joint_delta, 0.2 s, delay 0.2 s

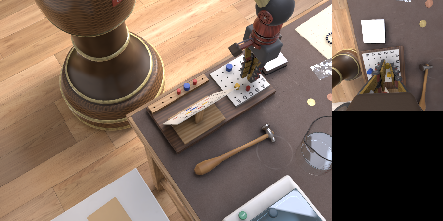R joints -4 42 26 71 -1 41 -67, 706 49 72, -1 -1 -100, 95 -32 0, 13. Torso joints 252. Camera 934 -499 970, -33 30 -90, 73 69 -3

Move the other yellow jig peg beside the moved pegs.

R498504501498500498502496
